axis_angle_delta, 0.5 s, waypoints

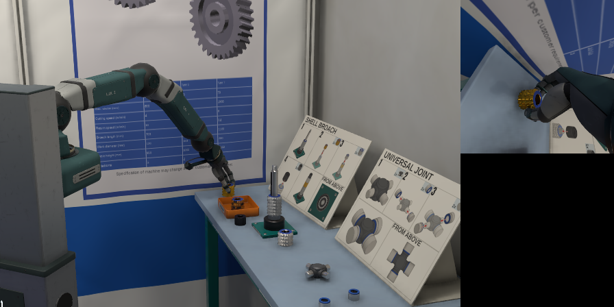R 779 -178 31, 11 -39 -91, 97 26 0, 39, tips 15 20 124, 21 75 125, 4 73 125. Camera -1213 -1043 746, 89 38 -26, 39 -92 -1

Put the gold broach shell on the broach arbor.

position: 0.1 0.0 0.0; rotation: 0.66 0.10 -0.74 15.9; gripper: 2.4; thumb: 0.1 0.6 -0.1; index: 0.0 -0.7 -0.1; middle: 0.0 -0.1 0.0
